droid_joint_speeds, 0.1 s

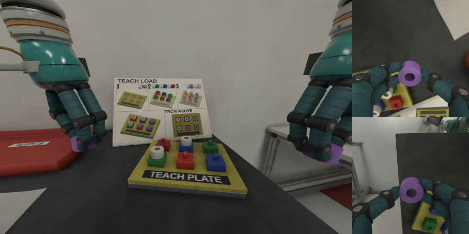R joints 111 74 -96 123 -76 73 139, 379 -198 145, 1 2 -100, -32 95 1, 26, tips 0 -22 145, 12 22 146, -12 21 146. L joints 107 76 -93 127 -82 71 141, 382 195 141, 9 -5 -99, 34 94 -1, 27, tips 0 23 145, 12 -20 147, -12 -22 147. Torso joints 479. Base. Head 5 15. Camera 201 8 232, 96 8 -26, 9 -100 0

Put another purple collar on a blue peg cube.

[0.00, 0.03, 0.00, 0.02, 0.00, -0.01, -0.01, 0.91, 0.000, 0.000, 0.000, 0.000, 0.000, 0.000, 0.000, 0.000, 0.000, 0.01, -0.01, 0.00, 0.02, 0.00, 0.01, 0.03, 0.90, 0.000, 0.000, 0.000, 0.000, 0.000, 0.000, 0.000, 0.000, 0.000, 0.000, 0.013, -0.022, 0.02, 0.00, 0.00]
